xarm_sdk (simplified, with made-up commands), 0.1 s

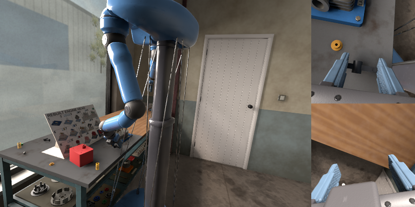R 467 -707 375, 5 -5 -100, 77 -64 7, 94. L 178 93 36, 14 -59 -80, -97 -24 0, 53. Base. Camera -549 799 527, 51 -84 -17, -84 -53 8
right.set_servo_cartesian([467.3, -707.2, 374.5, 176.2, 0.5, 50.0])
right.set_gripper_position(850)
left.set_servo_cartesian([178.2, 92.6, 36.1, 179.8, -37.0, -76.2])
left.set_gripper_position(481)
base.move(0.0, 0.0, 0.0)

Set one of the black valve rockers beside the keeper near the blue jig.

right.set_servo_cartesian([467.5, -707.1, 375.2, 176.1, 0.5, 50.0])
left.set_servo_cartesian([178.7, 92.8, 36.2, 180.0, -36.9, -76.3])
left.set_gripper_position(392)
base.move(0.2, -0.2, 0.0)
